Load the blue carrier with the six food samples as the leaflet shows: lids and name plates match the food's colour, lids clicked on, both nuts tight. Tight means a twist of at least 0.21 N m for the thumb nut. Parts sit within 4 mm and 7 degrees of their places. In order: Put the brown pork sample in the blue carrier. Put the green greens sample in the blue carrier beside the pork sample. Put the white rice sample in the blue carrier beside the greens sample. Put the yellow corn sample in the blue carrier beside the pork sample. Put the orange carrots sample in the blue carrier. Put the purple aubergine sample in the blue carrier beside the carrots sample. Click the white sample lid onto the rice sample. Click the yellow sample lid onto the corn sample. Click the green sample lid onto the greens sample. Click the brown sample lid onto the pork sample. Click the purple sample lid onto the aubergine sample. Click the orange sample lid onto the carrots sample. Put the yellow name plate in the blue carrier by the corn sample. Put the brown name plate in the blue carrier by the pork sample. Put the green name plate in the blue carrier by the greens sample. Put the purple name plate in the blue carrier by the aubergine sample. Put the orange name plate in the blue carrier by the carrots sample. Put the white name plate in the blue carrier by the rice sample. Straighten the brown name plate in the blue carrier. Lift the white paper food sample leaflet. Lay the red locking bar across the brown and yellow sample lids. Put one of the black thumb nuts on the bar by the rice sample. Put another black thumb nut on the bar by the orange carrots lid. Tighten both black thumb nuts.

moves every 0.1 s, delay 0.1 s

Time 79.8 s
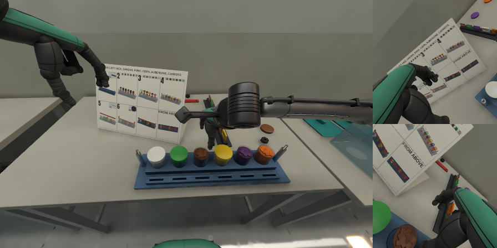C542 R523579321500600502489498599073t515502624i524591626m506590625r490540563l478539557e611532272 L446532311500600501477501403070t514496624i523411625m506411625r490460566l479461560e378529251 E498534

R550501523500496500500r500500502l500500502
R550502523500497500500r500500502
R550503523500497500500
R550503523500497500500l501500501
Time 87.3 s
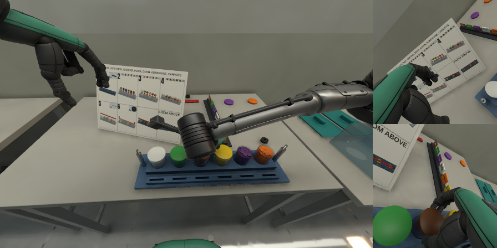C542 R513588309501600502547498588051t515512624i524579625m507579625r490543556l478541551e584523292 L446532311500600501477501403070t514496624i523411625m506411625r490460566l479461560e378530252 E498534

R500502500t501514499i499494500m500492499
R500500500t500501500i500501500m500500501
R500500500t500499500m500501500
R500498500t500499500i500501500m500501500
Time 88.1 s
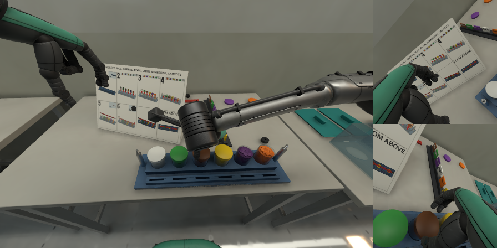C543 R514582310501600501545498589057t515509625i524582625m507582625r490543556l478541551e585519290 L446532311500600501477501403070t514496624i523411625m506411625r490460566l479461560e378529251 E498534

R522483536500489500500t500494500i500508500r500498506l501498505
R525490543500488500500r500499504l501498504
R527495546500488500500l500500504
R527497546500488500500r500500502e524507483
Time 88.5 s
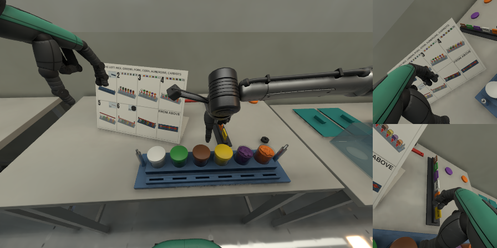C543 R524575328501600501528499596073t515502625i524591625m507590625r490540562l479539557e599518281 L446532311500600501477501403070t514496624i523411625m506411625r490460566l479461560e378529252 E498534

R527500545500487500500r500500502l500500502e520506485
R527501546501487500500r500500502l500500501e515507488
R527503546501488501500r500500502e511509492
R527504546501488501500r500500502
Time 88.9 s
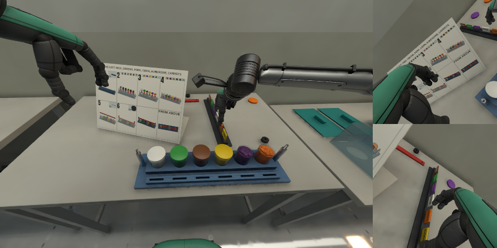C543 R535575347500600500510500599073t515502625i524591625m507590625r490540564l478539559e606521276 L446532311500600501477501403070t514496624i523411625m506411625r490460566l479461560e378529252 E498534

R527506546501488500500r500500502
R526506546501488500500
R526507545500488500500
R526509545500487500500
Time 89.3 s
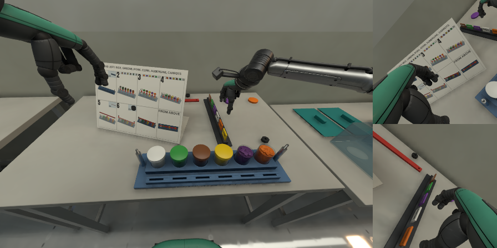C543 R545577363500600501495499600073t515502625i524591625m507590625r490540566l478539559e606524276 L446531311500600501477501403070t514496624i523411625m506411625r490460566l479461560e378529252 E498534

R526511545501487500500e488509513
R525513544501488500500e484509515
R521516537501490500500
R515517528501491501500
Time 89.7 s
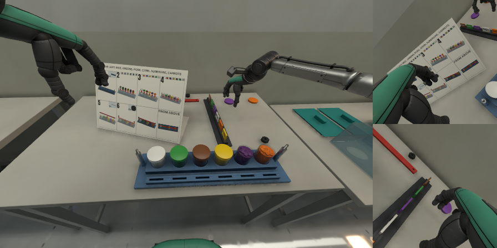C543 R557582383500600501476499597073t515502625i524591625m507590625r490540566l478539559e600529283 L446532311500600501477501403070t514496624i523411625m506411625r490460566l479461560e378529252 E498534

R508513516
hold
hold
hold
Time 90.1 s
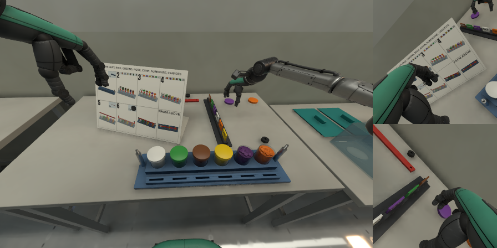C543 R559585387499600501471498596073t515502625i524591625m507590625r490540566l478539559e597532285 L446532311500600501477501403070t514496624i523411625m506411625r490460566l479461560e378529252 E498534

hold
B504498500
B511495500
B519492501
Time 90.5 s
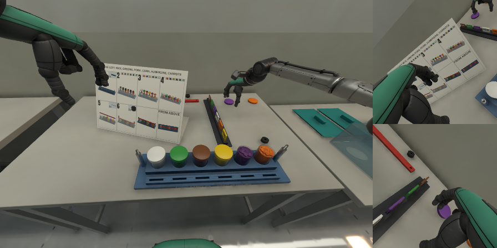C542 R559585388499600502472498596073t515502625i524591625m507590625r490540566l478539559e597532285 L446531311500600501477501403070t514496624i523411625m506411625r490460566l479461560e378529252 E498534

B526489501
B532486501
B535484501
B535484501
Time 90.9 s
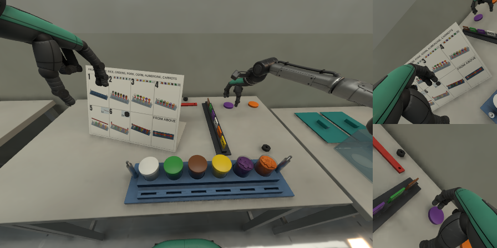C543 R559585387499600502472498596073t515502625i524591625m507590625r490540566l478539559e597532283 L446532311500600501477501403070t514496624i523411625m506411625r490460566l479461560e377529250 E498534

B534485501
B531486501
B526488501
R500499499 B519491500
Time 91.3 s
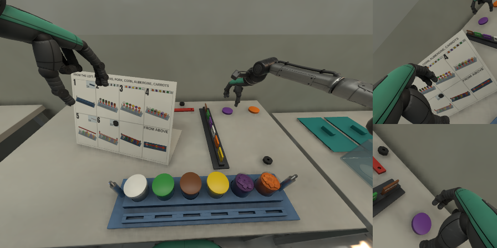C543 R559585387499600501472498596073t515502625i524591625m507590625r490540566l478539559e597532284 L446532311500600500477500403070t514496624i523411625m506411625r490460566l479461560e378529251 E498534

B511495500
hold
hold
hold
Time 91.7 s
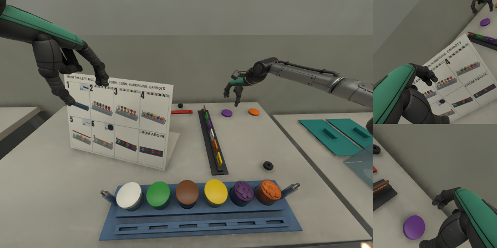C543 R559585387499600501472498596073t515502625i524591625m507590625r490540566l478539559e597532285 L446532311500600501477501403070t514496624i523411625m506411625r490460566l479461560e378529252 E498534

hold
hold
hold
hold
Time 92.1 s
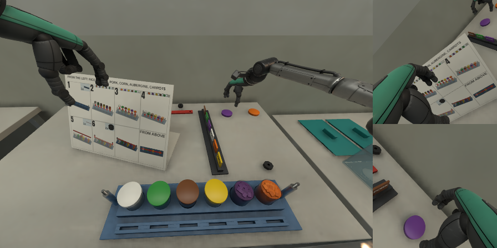C543 R559585387499600501472498596073t515502625i524591625m507590625r490540566l478539559e597532285 L446532311500600501477501403070t514496624i523411625m506411625r490460566l479461560e378529251 E498534

hold
R499502500e501513500 L500502500e501507505
R500509501e501540501 L500508501e505523515
R501516501e499562502 L500515502e508536522
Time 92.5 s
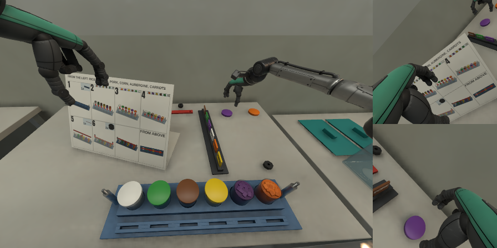C543 R558585387499600502471498596073t515502625i524591625m507590625r490540566l478539559e597533285 L446532311500600501477501403070t514496624i523411625m506411625r490460566l479461560e378529252 E498534

R504515501e495564502 L500514501e509537523
R503506500e491552502 L500507500e511528520
R503497499e491529501 L500499498e507514513
Le503504505
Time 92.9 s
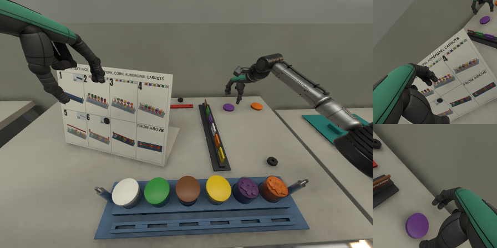C544 R559584384499600501471498596073t515502625i524591625m507591625r490540566l478539559e596551282 L446530308500600501477501403070t514496624i523411625m506411625r490460566l479461560e381537257 E498535

L500499498
R499500499500501500500
R499502501
R497514501
